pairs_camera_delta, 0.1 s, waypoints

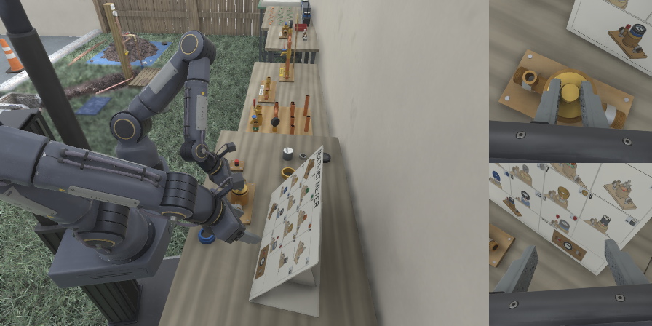R 4 149 677, 56 41 72, 45 58 -68, 74. L -19 76 1018, 61 50 62, 23 64 -74, 21. Base. Camera 1673, -1 -76 -66

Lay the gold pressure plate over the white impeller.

R: position x=+0 y=+0 z=+1 rotation rx=-0.1 ry=-0.2 rz=-0.1 | L: position x=+1 y=+6 z=+4 rotation rx=+0.0 ry=-0.1 rz=-0.2 grip=-6 | base forward=+0 left=+0 turn_left=+0.0
